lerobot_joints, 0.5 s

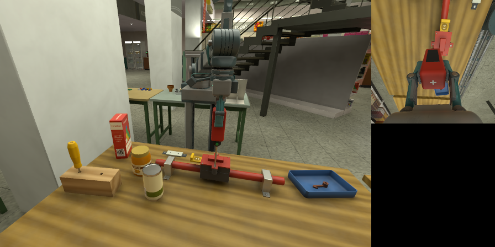R joints -14 100 230 231 0 -100 -83, 929 213 276, 1 0 -100, -99 -11 -1, 41. Torso joints 700. Base. Camera 1471 239 485, -89 -23 -39, -24 97 0
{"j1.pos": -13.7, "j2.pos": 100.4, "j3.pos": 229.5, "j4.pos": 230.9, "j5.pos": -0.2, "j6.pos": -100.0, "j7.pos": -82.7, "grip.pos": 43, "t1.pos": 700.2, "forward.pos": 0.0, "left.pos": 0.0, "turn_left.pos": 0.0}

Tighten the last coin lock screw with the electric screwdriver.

{"j1.pos": -13.7, "j2.pos": 99.6, "j3.pos": 230.0, "j4.pos": 231.4, "j5.pos": -0.1, "j6.pos": -99.8, "j7.pos": -82.6, "grip.pos": 33, "t1.pos": 699.5, "forward.pos": 0.0, "left.pos": 0.0, "turn_left.pos": 0.0}
